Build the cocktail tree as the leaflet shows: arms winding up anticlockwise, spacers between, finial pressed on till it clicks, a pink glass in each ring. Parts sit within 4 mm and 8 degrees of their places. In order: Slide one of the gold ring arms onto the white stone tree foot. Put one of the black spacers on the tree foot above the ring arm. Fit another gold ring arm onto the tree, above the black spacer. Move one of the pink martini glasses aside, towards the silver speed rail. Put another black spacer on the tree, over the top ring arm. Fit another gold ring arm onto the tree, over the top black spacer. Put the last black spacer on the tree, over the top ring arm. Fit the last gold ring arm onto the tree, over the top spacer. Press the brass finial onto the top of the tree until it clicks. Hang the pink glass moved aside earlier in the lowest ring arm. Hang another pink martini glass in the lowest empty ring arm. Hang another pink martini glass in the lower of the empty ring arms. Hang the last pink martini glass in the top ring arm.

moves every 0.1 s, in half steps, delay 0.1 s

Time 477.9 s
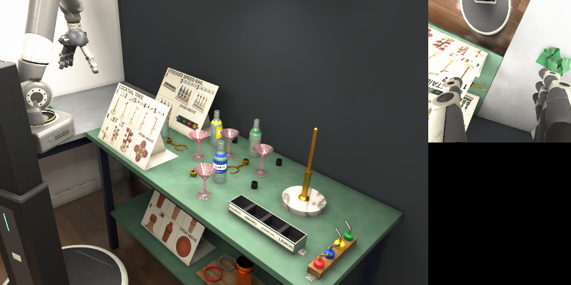C528 R341631682500600500410500543152t500408676i530590678m500590678r470590678e358529590

hold
Ri500503499r500503499
Ri500513494r500513494
Ri500520490r500520490
Ri500528482r500528482
Ri500522485r500522485
Ri500515489r500515489
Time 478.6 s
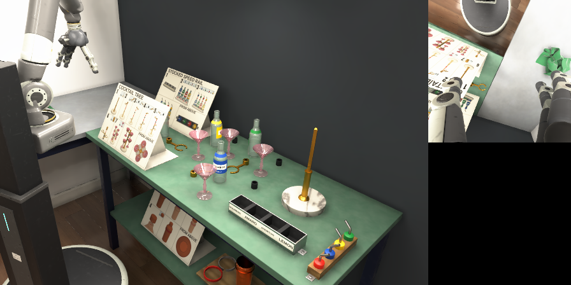C528 R341631682500600500410500543152t500407676i530614666m500590678r470614666e358529590

Ri500507494r500507494
hold
Rt500501500i500501499m500499500r500501499
R510500506498502499500t500509500m500491500
R527502519494504498500t500512500m500488500
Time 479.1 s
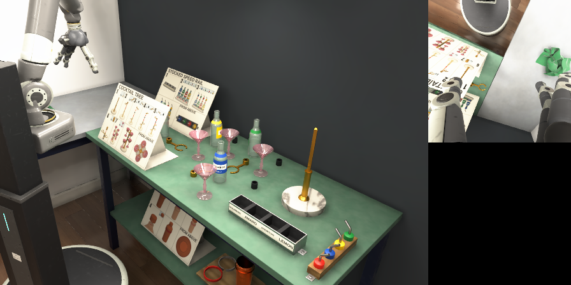C528 R342631682500600500410500543152t500408676i530621660m500589678r470621660e358529590

R547502533490506498500t500511500m500489500
R562504545487506499500t500509499m500490499
R571506551485508499500t500508499m500489499
R576508553484510496500t500507500m500489500
R576512553484508496500t500506500m500488500
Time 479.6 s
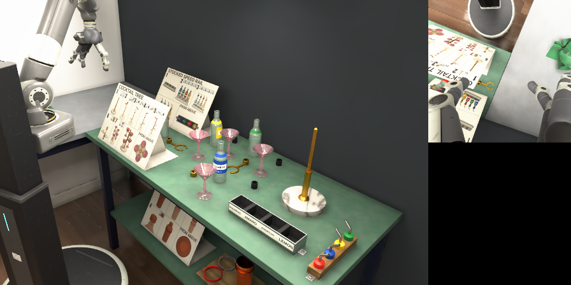C528 R357631693501599488413507549123t500424676i530623659m500570678r470623659e368537604

R576520553486508497500t500507500m500488500
R574530552486508497500t500508500m500488500
R571540549486508497500t500508500m500488500
R566548547486506497500t500509500m500488500
R557552541488506498500t500509500m500488500
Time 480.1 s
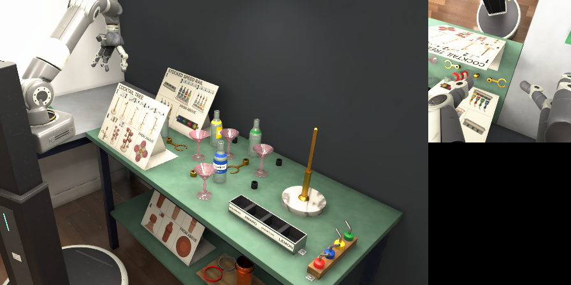C528 R378639707501596474417516554096t500433676i530623659m500553678r470623659e375555625

R546548531492504499500t500509500m500488500
R533536521496502499500t500510500m500488500
R519522512498502499500t500510500m500488500
R509512505t500510500m500495500
R503504503t500511500m500495500
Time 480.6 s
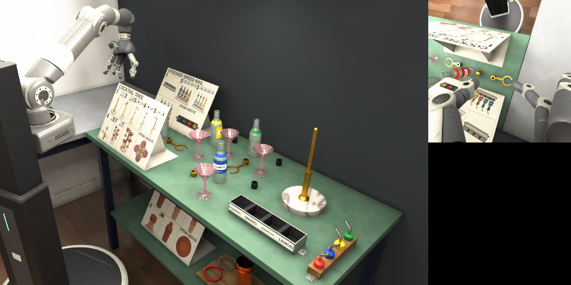C528 R388650713500595467419520555066t500446676i530623659m500535678r470623659e376571638

R502500501t500511500
Rt500512500
Rt500512499
Rt500508498i500500499m500487497r500500499
Rt500504500i500502498m500499500r500502498
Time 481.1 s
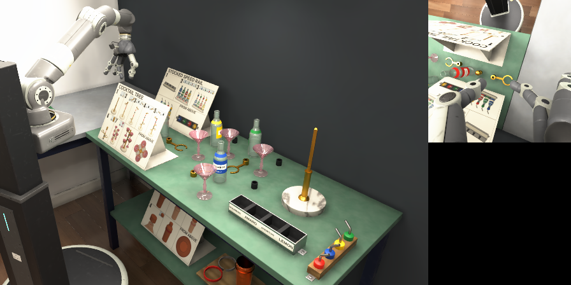C528 R388650714501595468419520555044t500463676i530622659m500530678r470622659e376571639

R508512497502494501500t500508498i500501499m500490497r500501499
R522532493508488501500t500502500i500505496m500506501r500505496e530492477
R538550489516478504500t500501500e552486460
R553564484523470507500
R561574481528464511500t500499501
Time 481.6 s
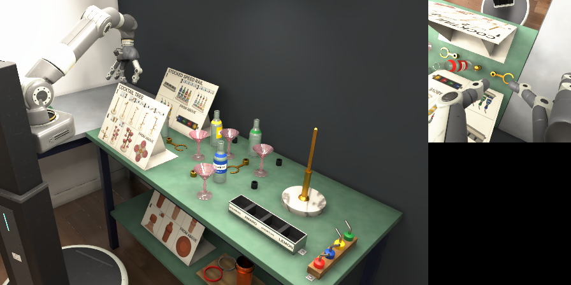C528 R394659712503597476412514545040t500467675i530624658m500530677r470624658e382570634

R565578480528458515500
R567580481528458517500
R564584484525460518500
R543590489518470513500
R517594496e541556492
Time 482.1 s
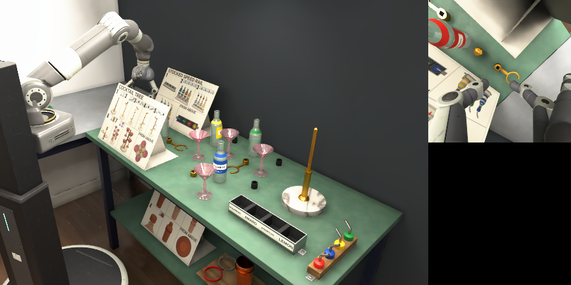C528 R412684708492600499401492509042t500466676i530625657m500531678r470625657e405576618

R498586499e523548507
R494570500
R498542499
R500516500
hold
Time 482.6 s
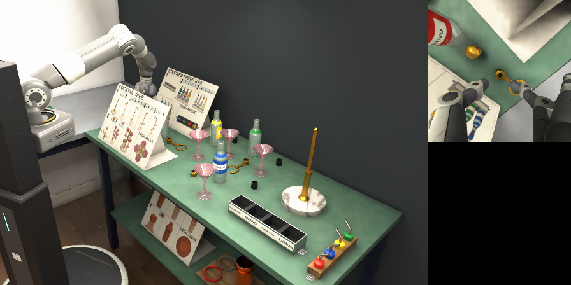C528 R411700708492600500401492508042t500466676i530625657m500531678r470625657e409585620

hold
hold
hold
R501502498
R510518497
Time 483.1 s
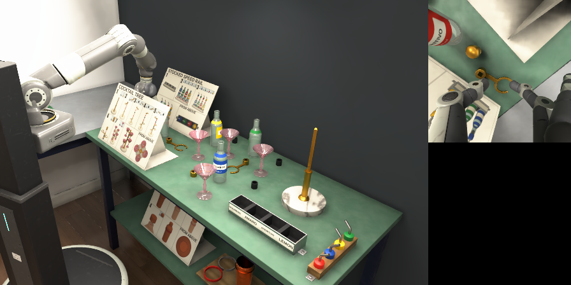C528 R411700707492600500401492508042t500466676i530625657m500531678r470625657e409585620

R519536496502498501500
R518548498
R513550499t500504500m500497500
R504544500500500500500t500512500m500489500
R496542499t500511501
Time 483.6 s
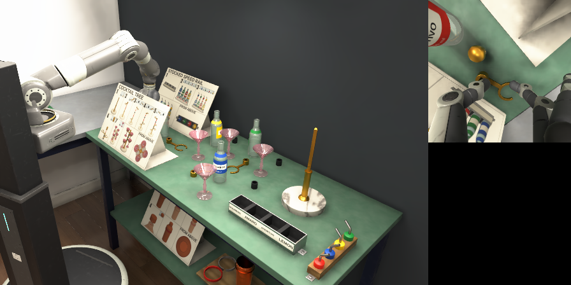C528 R416709707492600501401492507037t500469675i530625657m500530678r470625657e411591621

R492542499t500509501m500489500
Rt500505499i500498502m500490497r500498502
Rt500515495i500495504m500475489r500495504
R478540500t500526490i500493506m500462479r500493506
R481536499t500526489i500493506m500465479r500493506
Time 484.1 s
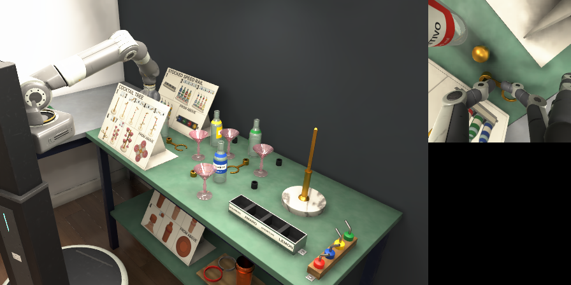C528 R417710707495600501400495508000t500483671i530622660m500506672r470622660e410591622

Rt500520492i500492506m500476486r500492506
R504494495t500513495i500492506m500483491r500492506
R503494497t500489505i500507494m500513507r500507494
R502484501t500490504i500511491m500516507r500511491
R500470500t500486503m500520506
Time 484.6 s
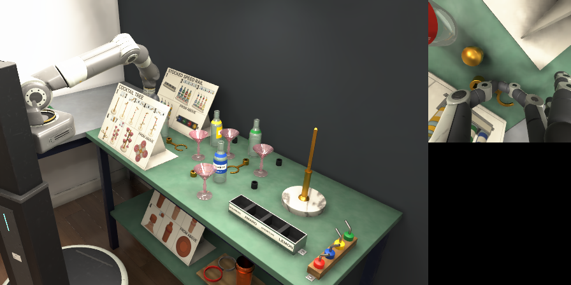C528 R415714707491600501401491507000t500485673i530617663m500508674r470617663e411594622

R500460500t500482502m500521503
R504458501t500485501m500516501
R515462499497502501500m500510500
R529468498493502502500
R539476498490504503500t500499500m500501500
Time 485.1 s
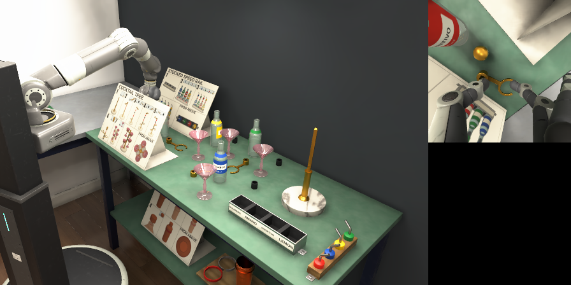C528 R417703707491600500401491508044t500465676i530624657m500533679r470624657e410588620

R541486499490504503500
R537490499493504502500
R530492499496504500500t500501500m500499500
R518496498
R508498501498500499500
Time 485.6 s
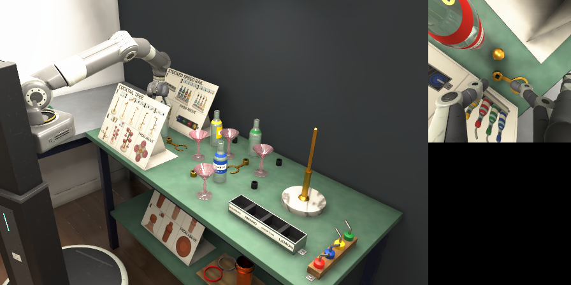C528 R427699706489599494401490512044t500465676i530624657m500533679r470624657e409592623

hold
R500500500
hold
hold
R499522502498498499500e503520503
R499544504498494499500
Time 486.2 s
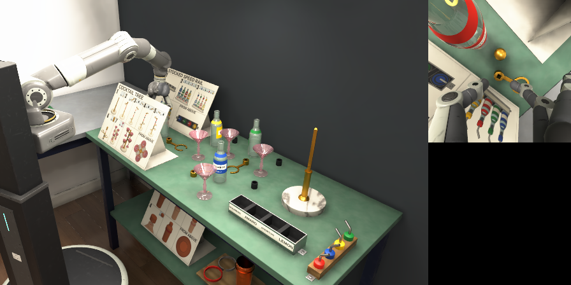C528 R428699706489599493401490512044t500465676i530624657m500533679r470624657e409592624

R499554504
R497552501501496498500t500504500m500495500
R496544499t500512500m500487500
R496534499t500512500m500487500
R499518497t500511500m500494499
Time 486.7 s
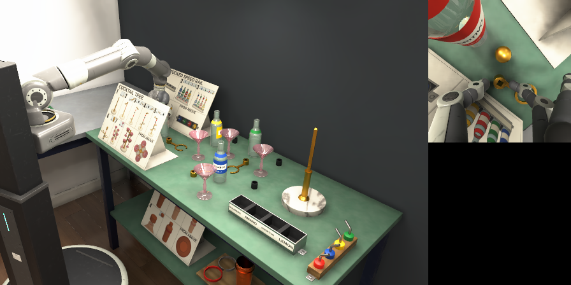C528 R427712707490599492401491508036t500469676i530624657m500528679r470624657e409601627

Rt500505500m500499499
R498506499t500510496i500497502m500481492r500497502
Rt500520491i500494505m500462483r500494505
Rt500529485i500493506m500451472r500493506
Ri500492506m500453474r500492506
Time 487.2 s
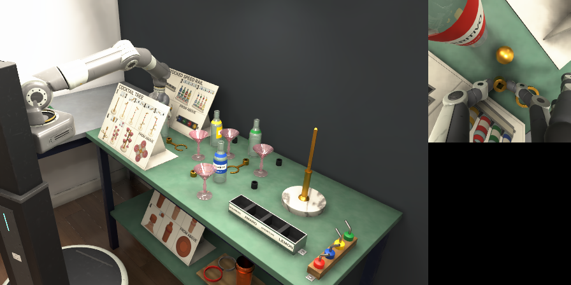C528 R428714707491599492401492509022t500476675i530622659m500522678r470622659e410601627

R496500499t500530486i500492506r500492506
R499480502i500492506r500492506
R503456503i500492505m500454474r500492505
R505436504i500492505r500492505
R505428504i500492505r500492505
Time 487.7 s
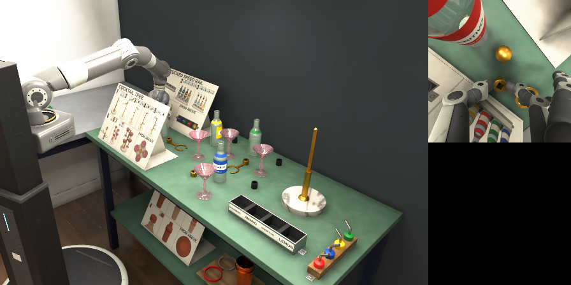C528 R428710707491599492401491508021t500477675i530610668m500521678r470610668e409599627

R506422507500502500500i500492505r500492505
R505422504500504500500i500492504r500492504e495466492
R499420497499514502500
R493416491499526502500
R486418482500540500500i500496501r500496501
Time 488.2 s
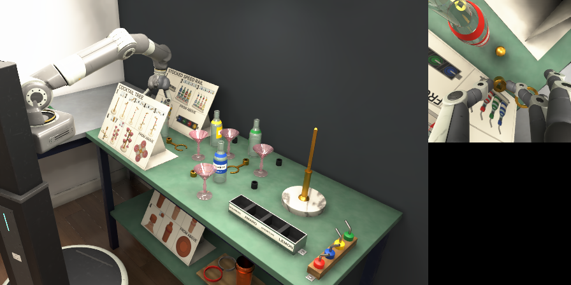C528 R429689708490599493401491513021t500477675i530598675m500521678r470598675e407588624

R478424474500550500500
R473430470499556502500
R473434470499558502500
R474434468499560502500e486438452
R471434470499560502500e482438452
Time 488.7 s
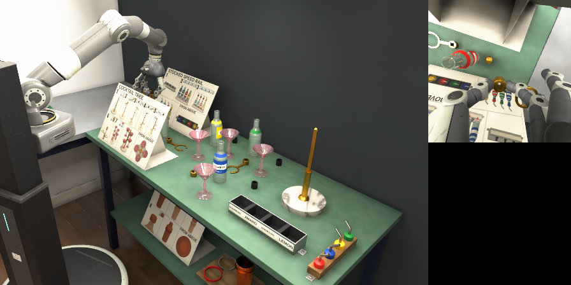C528 R423668701488599498419491558021t500477675i530594676m500521678r470594676e404569612

R472434468499558502500e472438455
R471434470499558502500e465438457
R473434470499558502500e459440456
R473436470499558502500e454442459
R473436470500560500500e447444458
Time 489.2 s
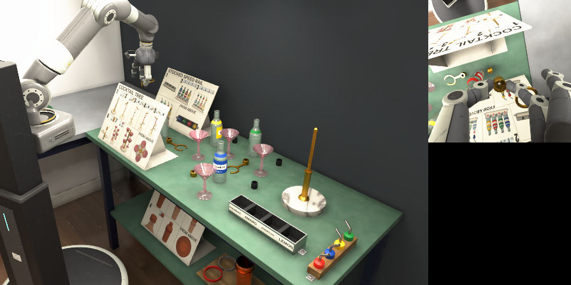C528 R414648692489599506469491595021t500477675i530594676m500521678r470594676e393547597

R471434470500558500500
R471434470499558502500
R471434470499558502500
R473436470499558502500
R471436470500558500500
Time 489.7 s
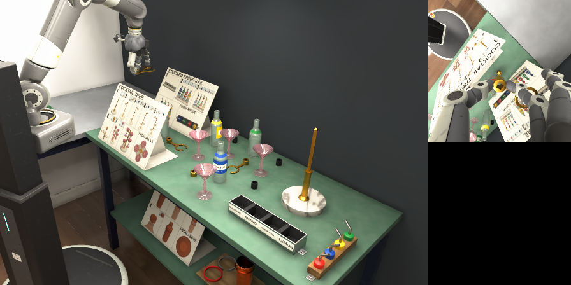C528 R407631685493599511520490597021t500477675i530594676m500521678r470594676e378536588

R473438470500556500500
R473440475499552502500
R479454481499540502500
R486468486498528499500
R495482492498516499500
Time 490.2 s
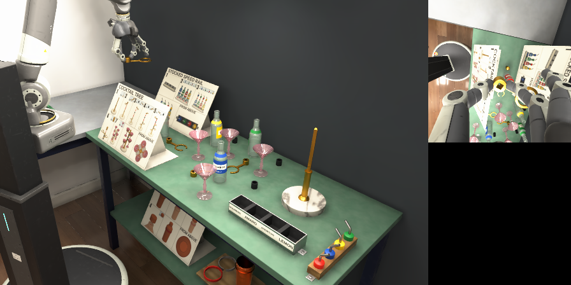C528 R400615677499599514565490575021t500477675i530594676m500521678r470594676e359527580

R497492497500508500500
hold
R501498498
hold
hold
hold
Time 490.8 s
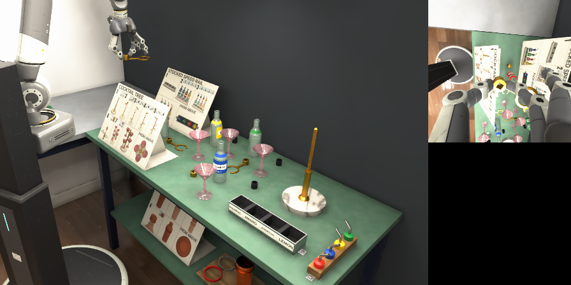C528 R399613676501599513572490569021t500477675i530594676m500521678r470594676e356527579

B500500497
B500500492
B500500486
B500500480
B500500474
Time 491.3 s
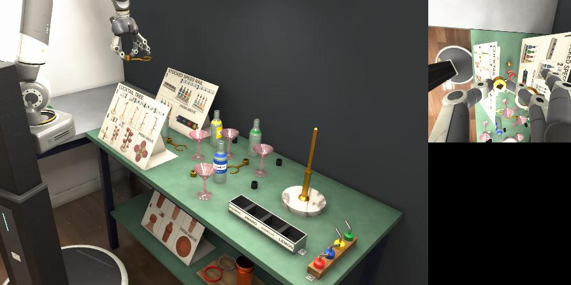C528 R403613674501599513574490567021t500477675i530594676m500521678r470594676e357527578

B500500468
B500500463
R502500499 B500500459
B500500454
B500500449
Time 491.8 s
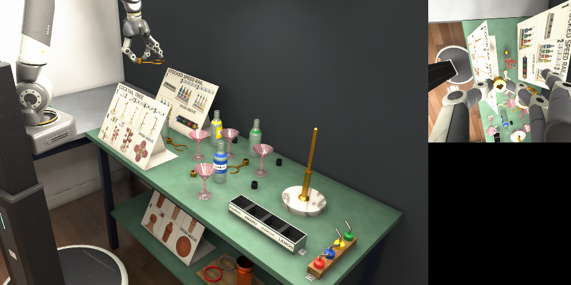C528 R421613661503599513583490555021t500477675i530594676m500521678r470594676e362527574

B500500445
B500500440
B500500436
R500498498 B500500433
B500500430
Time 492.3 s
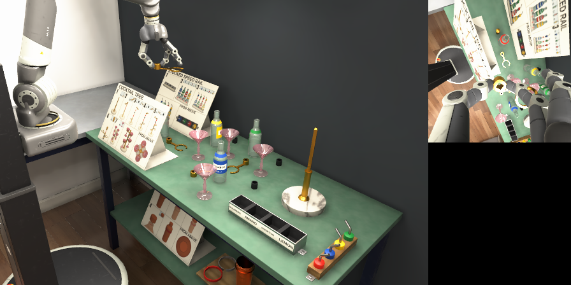C528 R443613639506599512593490536021t500477675i530594676m500521678r470594676e365527568

B500500427
B500500424
B500500422
B500500420
B500500419
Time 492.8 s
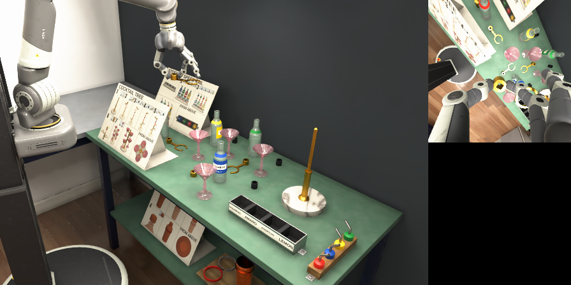C528 R464613603509599510599490507021t500477675i530594676m500521678r470594676e369527557

B500500418
B500500417
B500500416
B500500417
B500500418
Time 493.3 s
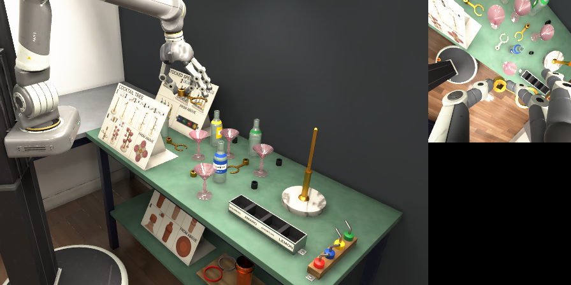C528 R474613554512599506596490472021t500477675i530594676m500521678r470594676e368527543

B500500418
B500500419
B500500421
B500500424
B500500426
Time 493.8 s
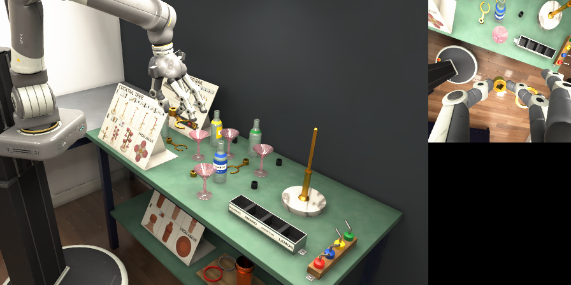C528 R469613514513599503584490447021t500477675i530594676m500521678r470594676e365527534

B500500429
B500500432
B500500436
B500500440
B500500445
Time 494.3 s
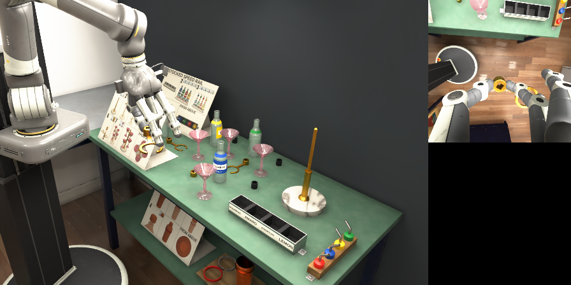C528 R453613476513599499565490425021t500477675i530594676m500521678r470594676e358527524

B500500449
B500500453
B500500458
B500500463
R502498502 B500500468
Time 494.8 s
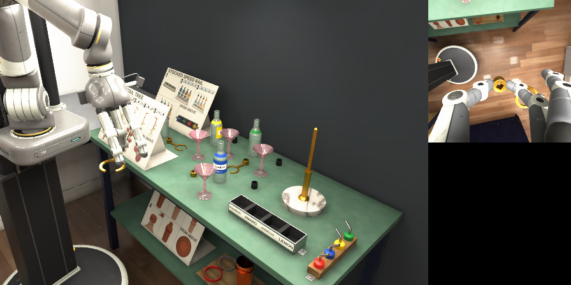C528 R439613458513599497552490415021t500477675i530594676m500521678r470594676e354527520

B500500474
B500500480
B500500485
R502500502 B500500491
hold
